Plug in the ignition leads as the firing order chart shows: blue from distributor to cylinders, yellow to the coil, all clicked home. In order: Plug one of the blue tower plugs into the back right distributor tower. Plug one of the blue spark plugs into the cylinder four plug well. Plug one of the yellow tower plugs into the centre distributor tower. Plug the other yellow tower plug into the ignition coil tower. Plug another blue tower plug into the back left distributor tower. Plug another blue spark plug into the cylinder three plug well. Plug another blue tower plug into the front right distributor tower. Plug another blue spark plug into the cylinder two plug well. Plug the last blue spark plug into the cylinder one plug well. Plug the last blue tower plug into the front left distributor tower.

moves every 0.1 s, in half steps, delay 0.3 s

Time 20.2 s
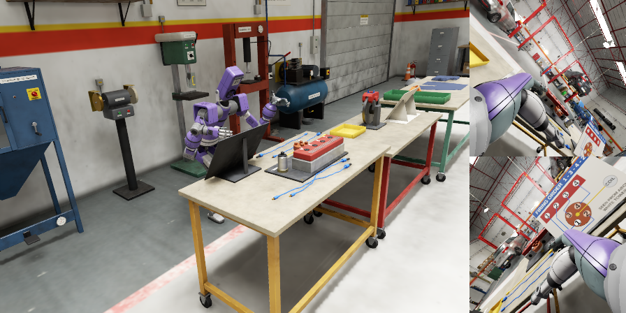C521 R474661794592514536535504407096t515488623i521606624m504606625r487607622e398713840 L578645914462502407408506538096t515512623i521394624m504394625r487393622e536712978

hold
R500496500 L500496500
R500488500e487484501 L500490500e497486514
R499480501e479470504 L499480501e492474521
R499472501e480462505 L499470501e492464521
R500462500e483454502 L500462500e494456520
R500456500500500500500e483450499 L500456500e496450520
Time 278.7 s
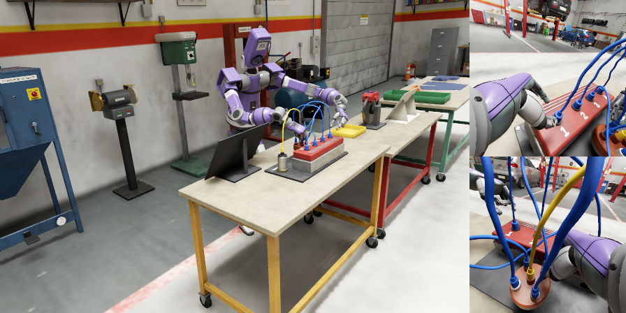C521 R590666741528590534578500437000t516537623i516556625m507545563r490543556e496635780 L644655758439571467452500588020t515478625i515428625m506457574r490460566e631615862

Rt500499500i500501500m500500501
Rt500498500i499501500
Rt500498500i499502500
Rt500494500i499506500m500499501r500499502
Rt500494500i499509499m500499505r500499505
Ri500507500m500500504r500498506
Rt500497500m500500504r500499506
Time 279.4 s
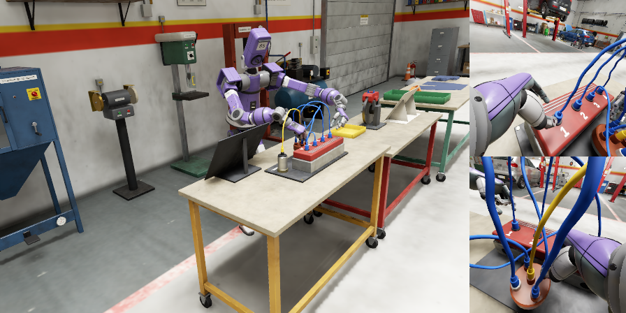C521 R590666741527590534578500438004t515533624i516559625m507545564r490543556e496635780 L644655758439571467452500588020t515478625i515428625m506457574r490460566e631615862

Rm500501504r500499505
Rm500500502
Rt500499501m499500502
R500498500m499500502 L500500500
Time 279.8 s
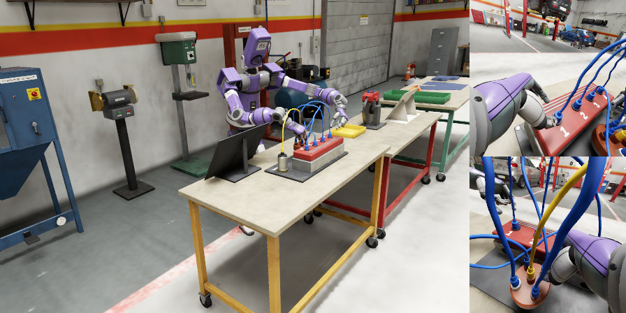C521 R590666741527590534578500438013t515528624i516567625m507544569r490541563e496635780 L644655758439571467452500588020t515478625i515428625m506457574r490460566e631615862

hold
R497496496500504500500i499499500m500500502 L501500503
R494492494500508500500 L502498505
R490484490500512500500 L503496511
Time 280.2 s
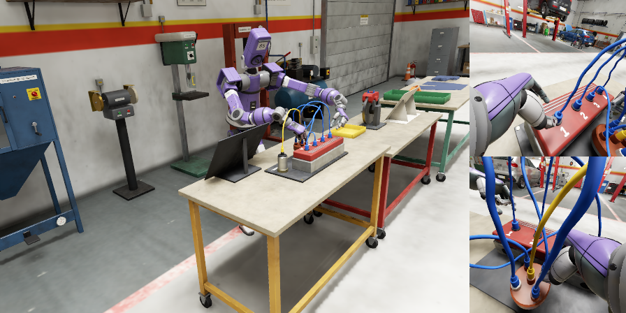C521 R590666741527590534578500438015t515526625i516567625m506544572r490540565e496635780 L644655758438571467452500588020t515478625i515428625m506457574r490460566e631615862

R484478487500516500500m500499501 L505496516
R476472485500524500500 L505494521
R470472488500532500500 L504492523
R466474495502534501500e463506498 L505492521
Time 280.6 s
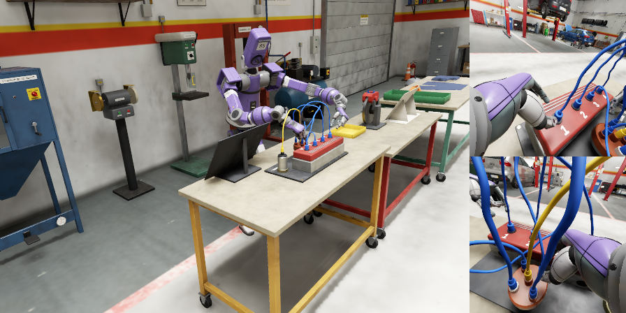C521 R588663738531590531572500431014t515526625i515567625m506544574r490540566e494635780 L645654760439572467452500588020t515478625i515428625m506457574r490460566e632615865

R464476503501536503500 L505492519
R465476506499536502500 L505492519
R463476509500534500500 L505492521
R466478516501534498500 L504494518
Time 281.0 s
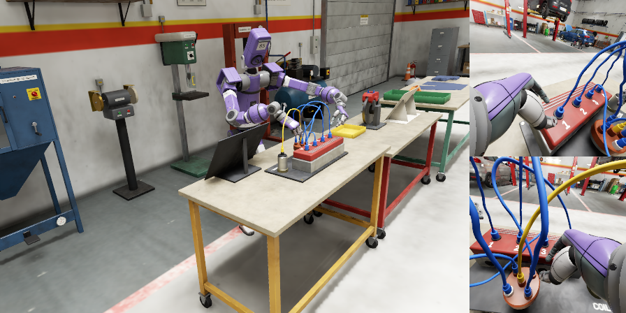C521 R582657737536590524555500417014t515526625i515567625m506543574r490540566e488636779 L646653764439572467452500588020t515478625i515428625m506457574r490460566e634614869

R469480524501534498500 L505492516
R469482531503534495500 L506490522
R470484538502534492500 L508490527
R465482551501532489500 L506492526
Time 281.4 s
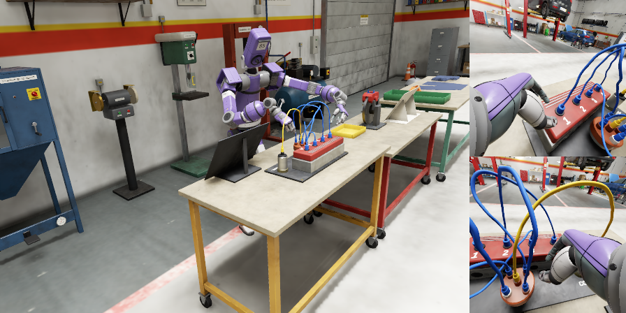C521 R573651740543590512527500404014t515526625i515567625m506543574r490540566e481640782 L647651769439572467452500588020t515478625i515428625m506457574r490460566e635613874

R456476563503528486500 L506492522e508488523
R452474567502520485500 L506488531
R451472571502514485500e459520528 L511482543
R460476560501508487500e468512521 L510482540
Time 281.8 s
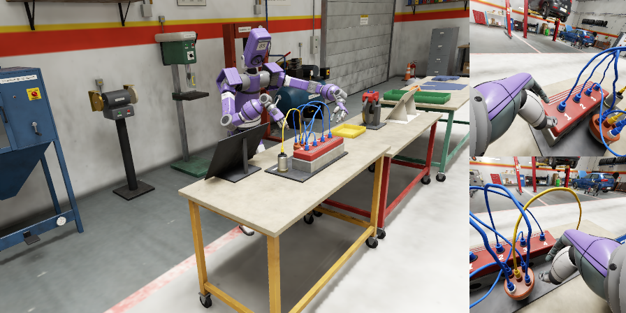C521 R566646750553585502503500400014t515526625i515567625m506543574r490540566e476647787 L648649774439572467452500588020t515478625i515428625m506457574r490460566e637612880

R472486542500506491500e480510516 L507488529
R488496521 L503498515
R496496507
hold
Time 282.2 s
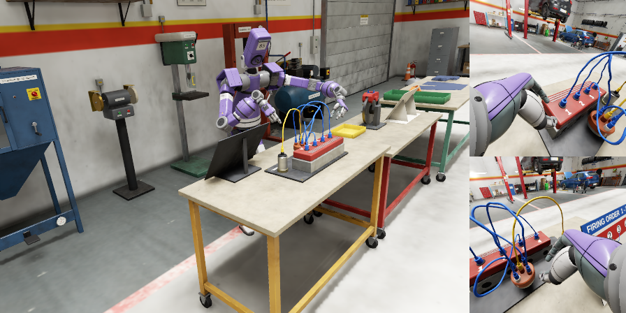C521 R557641763561579496495500400014t515526625i515567625m506543574r490540566e469650793 L650646782439572467452500588020t515478625i515428625m506457574r490460566e639609888

hold
hold
hold
hold
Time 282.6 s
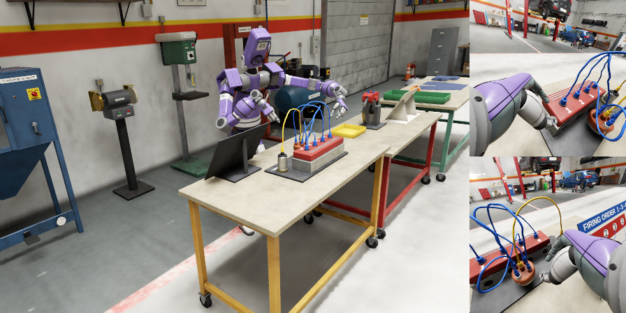C521 R556641764561579497494500400014t515526625i515567625m506543574r490540566e469650793 L650645783439571467452500588020t515478625i515428625m506457574r490460566e639609888

hold
hold
hold
hold
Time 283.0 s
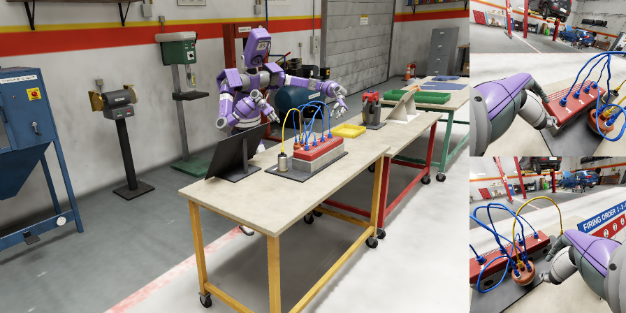C521 R556641764561579497495500400014t515526625i515567625m506543574r490540566e469650793 L650645783438571467452500588020t515478625i515428625m506457574r490460566e639609888

hold
hold
hold
hold
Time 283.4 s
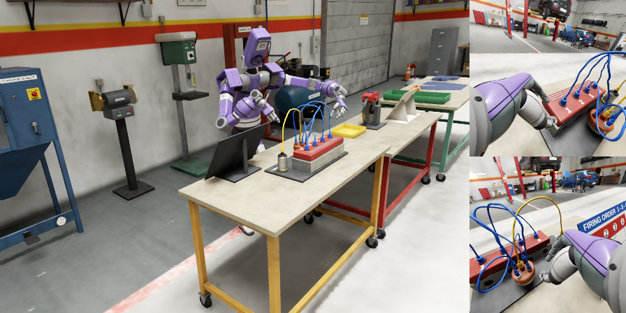C521 R556641764561579497495500400014t515526625i515567625m506543574r490540566e469650793 L650645783439571467452500588020t515478625i515428625m506457574r490460566e639609888

done
